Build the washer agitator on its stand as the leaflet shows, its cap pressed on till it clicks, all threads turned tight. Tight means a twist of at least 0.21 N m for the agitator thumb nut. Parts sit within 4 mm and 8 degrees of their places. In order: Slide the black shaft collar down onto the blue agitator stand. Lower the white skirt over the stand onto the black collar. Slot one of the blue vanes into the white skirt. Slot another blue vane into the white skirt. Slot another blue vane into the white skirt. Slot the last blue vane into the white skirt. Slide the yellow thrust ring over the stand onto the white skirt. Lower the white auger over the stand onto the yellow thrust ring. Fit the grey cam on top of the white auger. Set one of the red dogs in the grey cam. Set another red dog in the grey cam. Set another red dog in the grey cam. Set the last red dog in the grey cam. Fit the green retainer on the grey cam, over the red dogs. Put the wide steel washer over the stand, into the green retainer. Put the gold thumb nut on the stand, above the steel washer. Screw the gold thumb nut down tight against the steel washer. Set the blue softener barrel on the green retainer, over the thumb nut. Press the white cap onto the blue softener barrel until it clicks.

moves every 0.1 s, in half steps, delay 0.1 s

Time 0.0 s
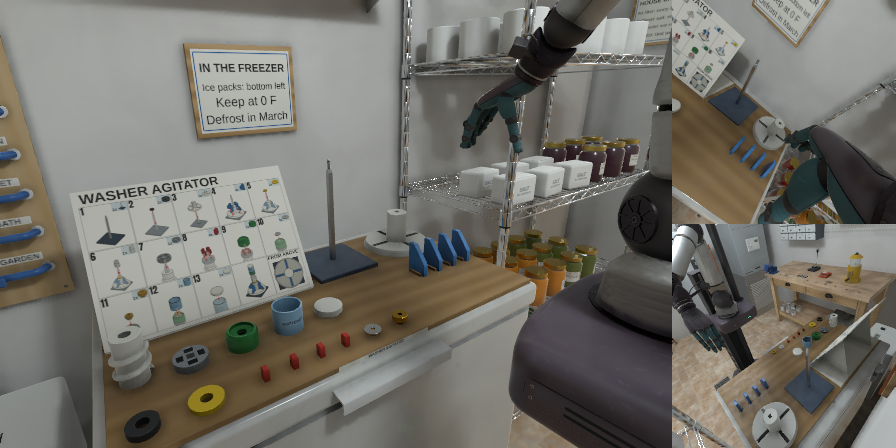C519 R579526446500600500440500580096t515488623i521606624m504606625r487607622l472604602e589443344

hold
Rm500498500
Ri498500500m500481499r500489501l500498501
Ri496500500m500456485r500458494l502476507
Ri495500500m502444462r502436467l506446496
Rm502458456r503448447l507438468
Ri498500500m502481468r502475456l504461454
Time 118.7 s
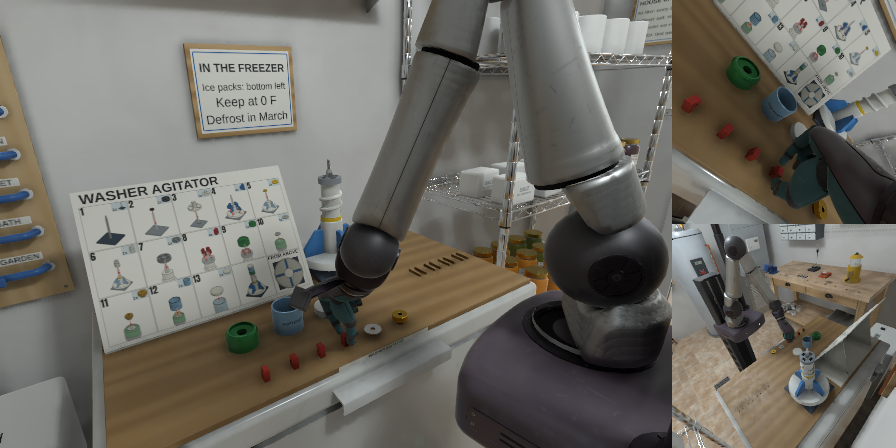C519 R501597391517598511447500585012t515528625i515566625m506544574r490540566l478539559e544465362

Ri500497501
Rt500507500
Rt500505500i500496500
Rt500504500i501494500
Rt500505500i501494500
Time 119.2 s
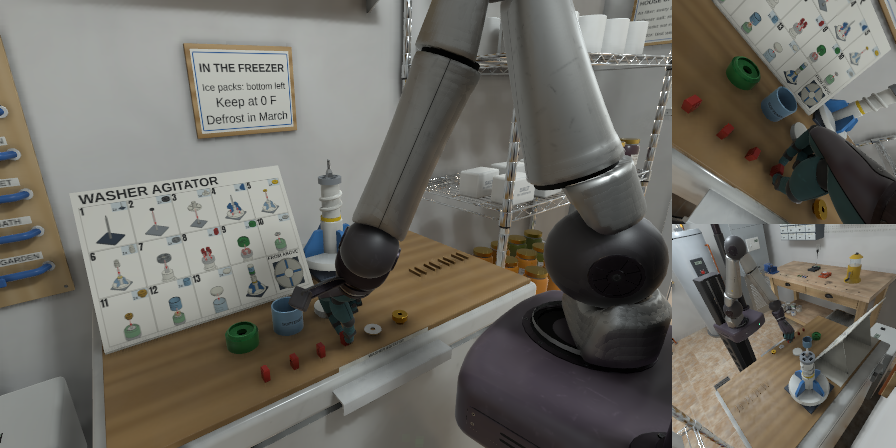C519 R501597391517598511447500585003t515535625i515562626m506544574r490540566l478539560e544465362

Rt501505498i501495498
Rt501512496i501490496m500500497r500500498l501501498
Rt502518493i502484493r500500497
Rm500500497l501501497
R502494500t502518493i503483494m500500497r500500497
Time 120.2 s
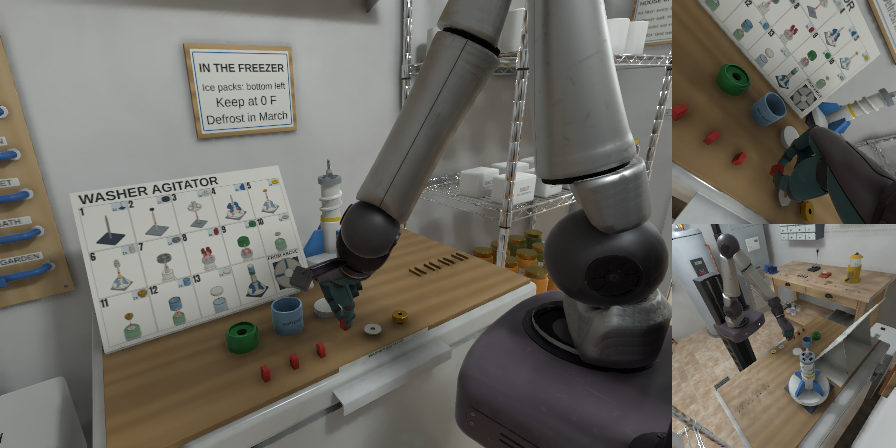C519 R502590395516598511447499585000t515537624i516560625m506544567r490540560l479540555e551462360

R529400600505502513500
R529398602505502513500m500500497r500501498l500501498
R528398606505502513500
R526398608505502513500
R526402610505502513500m500501499r500501499l500501499
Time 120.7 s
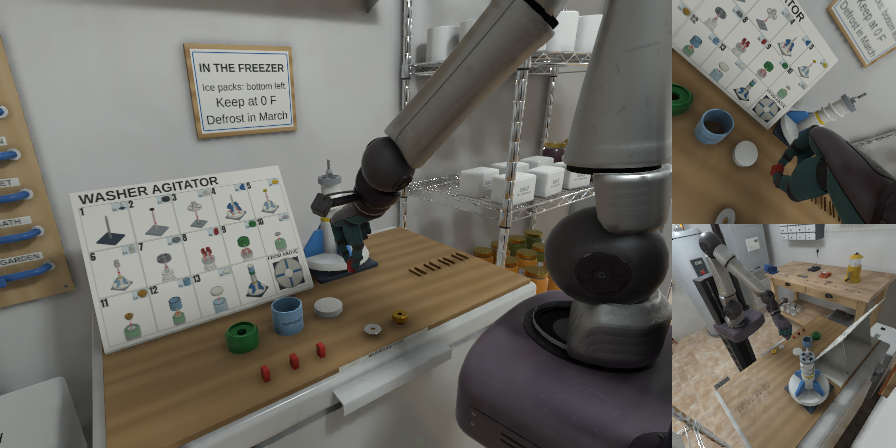C519 R507570414509599513449493586000t515537624i516560625m507544564r490541557l478541552e571458354

R522404611505502513500
R517406615507502513500
R511410618507500513500r499501499
R503414621507500513500
R496422624505500513500
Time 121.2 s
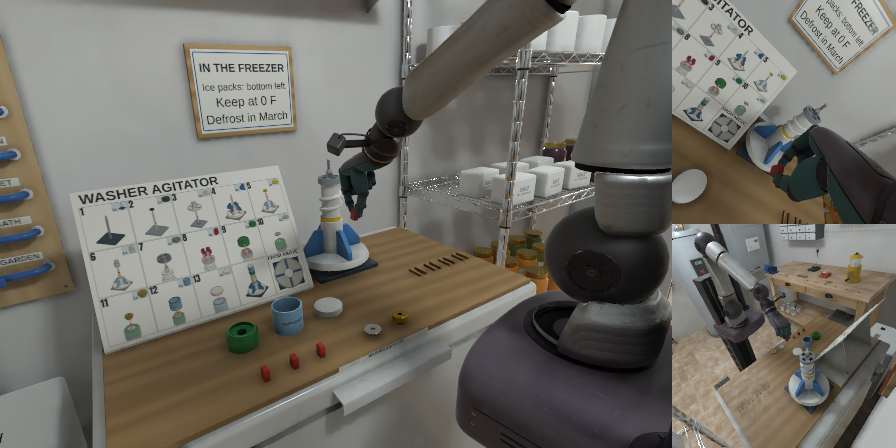C519 R509552436500599516451486586001t515537624i516560625m507545563r490542556l478542551e576458350

R488428627505502511500
R481436631505502511500
R473444630505502511500
R470450625505500513500
R471458617505500513500
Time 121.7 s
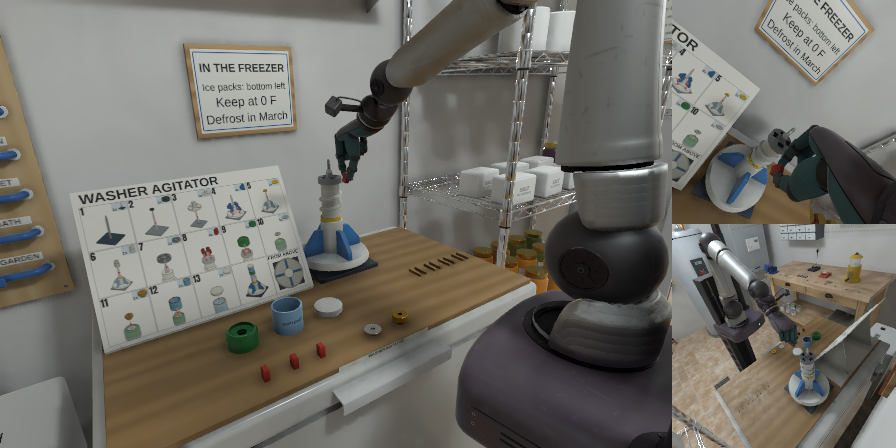C519 R505539461493598518453481586001t515537624i516560625m507545563r490542556l478542551e569458359

R475470600505502511500
R481486578503502508500
R487506549
R495518528
R499518510
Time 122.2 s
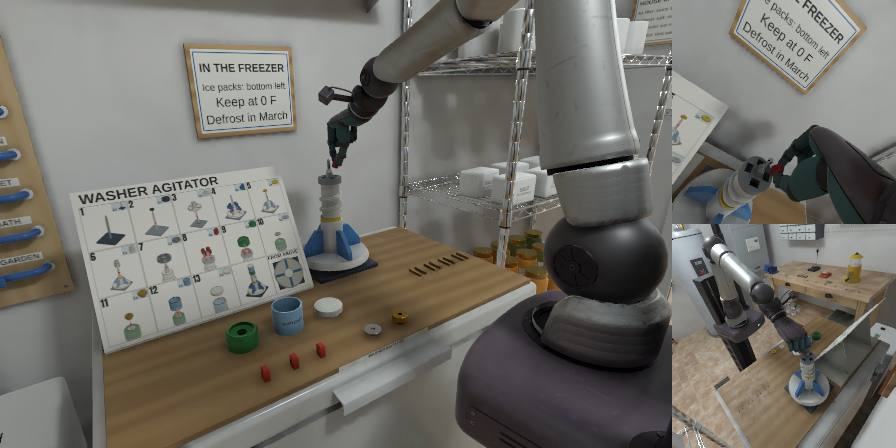C519 R500535478488597520455477586001t515537624i516560625m507545563r490542556l478542551e564462373

hold
hold
R502502498
hold
hold
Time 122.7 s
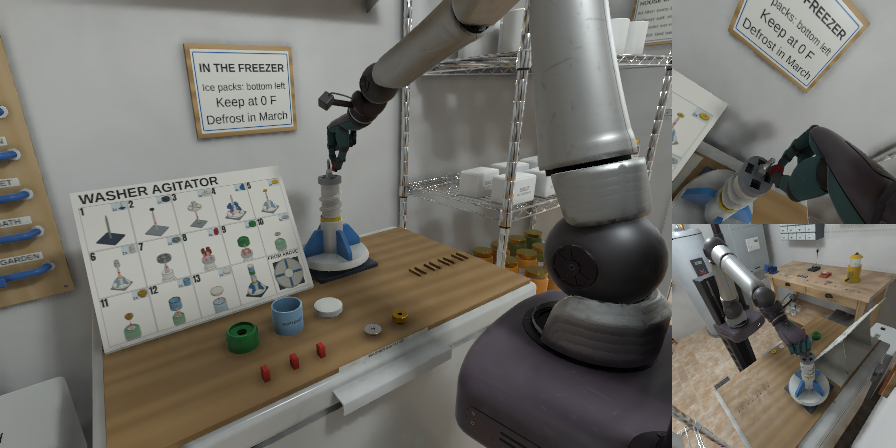C519 R500537479488597520455476586001t515537624i516560625m507545563r490542556l478542551e563462375

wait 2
R502500496502500502500
R503504494504500504500
R505506491506502505500
R505508491506502505500
R507510493
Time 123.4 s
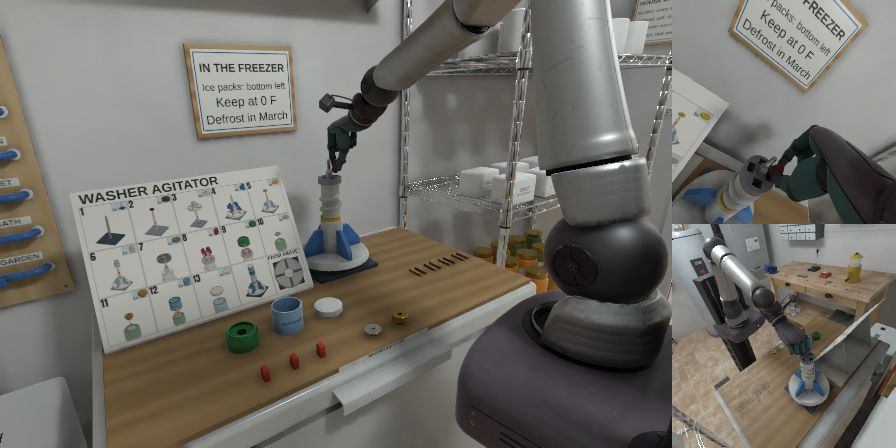C519 R500538479486597522455474586001t515537624i516560625m507545563r490542556l478542551e563462374

R507508495502500500500
R508506497498500496500
R504504498497498490500
R500502500496498483500
R496502500494498479500
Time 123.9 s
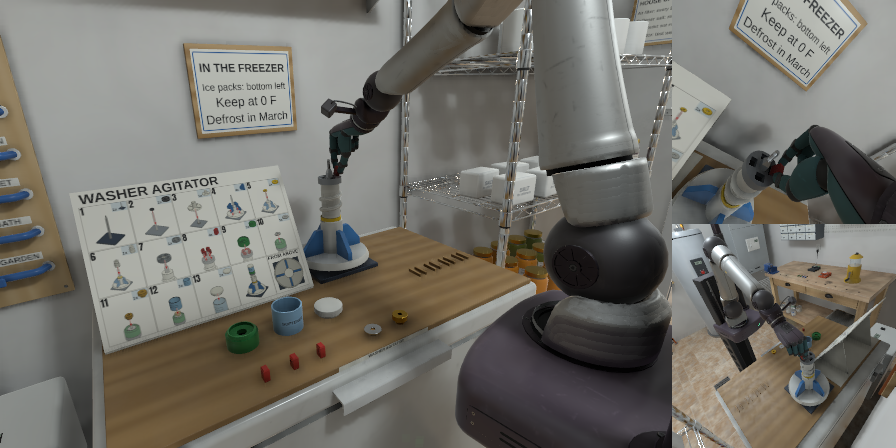C519 R501540478487597523455474586001t515537624i516560625m507545563r490542556l478542551e563462373

R494502501495498475500
R492504501493498473500
R490508503491498469500
R490510503490500467500
R492508501491500473500
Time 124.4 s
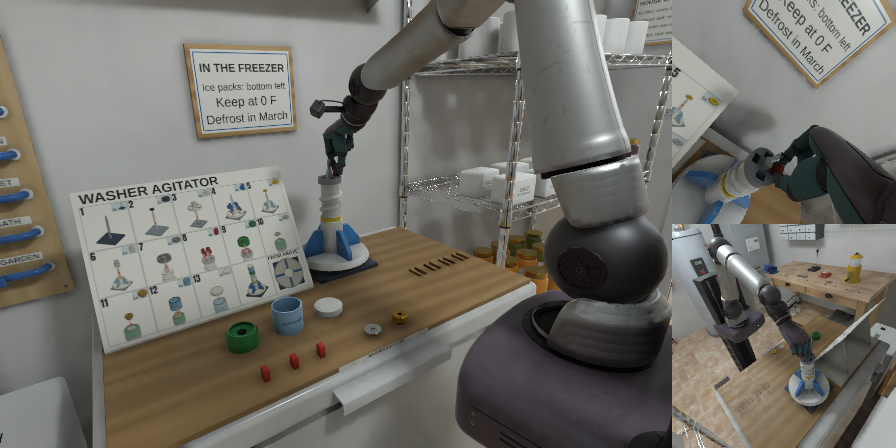C519 R500541478505598518450487586001t515537624i516560625m507545563r490542556l478542551e556464375

hold
R502498498500500500500t503517494r500501500
hold
hold
R504498498502500504500
